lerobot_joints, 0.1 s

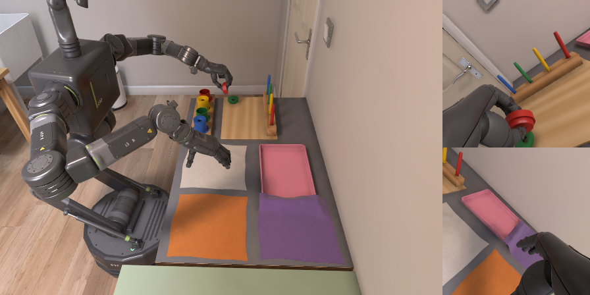R joints 100 61 -86 106 76 -66 33, 531 -262 212, 0 0 -100, 97 26 0, 96, tips 15 -12 123, 21 106 124, 4 106 125, -13 107 122, -28 104 102. L joints 40 66 -39 124 27 -71 62, 504 325 130, 28 5 -96, -94 -18 -29, 5, tips 15 -35 123, 24 -53 125, 6 -58 124, -10 -43 56, -22 -41 51. Torso joints 252. Base. Camera 696 -934 891, -13 73 -67, 99 14 -4
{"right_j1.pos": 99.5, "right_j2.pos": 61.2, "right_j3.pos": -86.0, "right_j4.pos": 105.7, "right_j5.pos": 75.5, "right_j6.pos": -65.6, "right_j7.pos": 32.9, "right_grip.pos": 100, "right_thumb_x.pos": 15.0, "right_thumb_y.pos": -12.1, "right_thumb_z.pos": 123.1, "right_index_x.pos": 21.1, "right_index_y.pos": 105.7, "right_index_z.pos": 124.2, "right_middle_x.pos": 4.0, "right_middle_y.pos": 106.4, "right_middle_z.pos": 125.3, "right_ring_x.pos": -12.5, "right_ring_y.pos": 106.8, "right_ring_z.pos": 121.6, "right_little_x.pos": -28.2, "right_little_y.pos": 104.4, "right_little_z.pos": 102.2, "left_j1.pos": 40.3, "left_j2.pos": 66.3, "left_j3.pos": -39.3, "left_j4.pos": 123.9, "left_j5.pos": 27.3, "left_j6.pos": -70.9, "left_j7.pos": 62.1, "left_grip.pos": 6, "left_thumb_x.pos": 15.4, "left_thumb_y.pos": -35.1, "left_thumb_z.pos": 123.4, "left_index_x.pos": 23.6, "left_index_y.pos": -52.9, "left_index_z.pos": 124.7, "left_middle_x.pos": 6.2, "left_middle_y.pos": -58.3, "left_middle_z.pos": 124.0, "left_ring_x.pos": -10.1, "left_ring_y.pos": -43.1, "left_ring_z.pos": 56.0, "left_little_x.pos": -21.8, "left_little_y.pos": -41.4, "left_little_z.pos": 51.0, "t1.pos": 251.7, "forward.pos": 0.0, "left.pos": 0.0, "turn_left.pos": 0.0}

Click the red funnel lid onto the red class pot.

{"right_j1.pos": 99.5, "right_j2.pos": 61.2, "right_j3.pos": -86.0, "right_j4.pos": 105.7, "right_j5.pos": 75.6, "right_j6.pos": -65.6, "right_j7.pos": 32.9, "right_grip.pos": 100, "right_thumb_x.pos": 14.9, "right_thumb_y.pos": -12.0, "right_thumb_z.pos": 123.1, "right_index_x.pos": 21.1, "right_index_y.pos": 105.6, "right_index_z.pos": 124.3, "right_middle_x.pos": 3.9, "right_middle_y.pos": 106.3, "right_middle_z.pos": 125.3, "right_ring_x.pos": -12.6, "right_ring_y.pos": 106.7, "right_ring_z.pos": 121.6, "right_little_x.pos": -28.2, "right_little_y.pos": 104.3, "right_little_z.pos": 102.2, "left_j1.pos": 40.7, "left_j2.pos": 58.3, "left_j3.pos": -41.7, "left_j4.pos": 118.0, "left_j5.pos": 17.5, "left_j6.pos": -66.8, "left_j7.pos": 60.8, "left_grip.pos": 0, "left_thumb_x.pos": 17.0, "left_thumb_y.pos": -46.7, "left_thumb_z.pos": 119.7, "left_index_x.pos": 21.8, "left_index_y.pos": -47.7, "left_index_z.pos": 122.7, "left_middle_x.pos": 5.8, "left_middle_y.pos": -53.5, "left_middle_z.pos": 122.1, "left_ring_x.pos": -10.2, "left_ring_y.pos": -43.3, "left_ring_z.pos": 55.8, "left_little_x.pos": -21.4, "left_little_y.pos": -41.4, "left_little_z.pos": 51.0, "t1.pos": 251.7, "forward.pos": 0.0, "left.pos": -0.2, "turn_left.pos": 0.0}
